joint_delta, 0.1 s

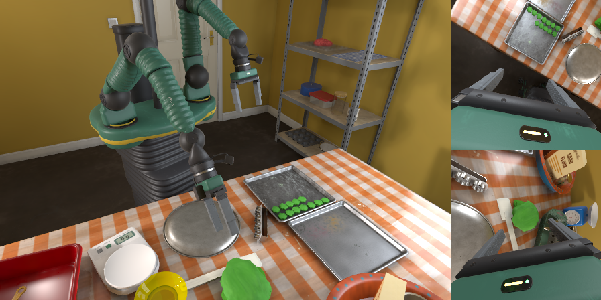R joints -3 43 -3 96 -63 5 -12, 692 -211 912, 62 -9 -78, 75 -22 63, 110. L joints -4 -16 -8 135 -1 44 -4, 372 223 1060, 29 0 -96, 0 -100 0, 110. Torso joints 622. Base. Camera 1084 -583 1484, -63 59 -51, 68 73 0

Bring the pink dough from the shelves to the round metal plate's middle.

R498425514567542506541500 L500499500500500500500500
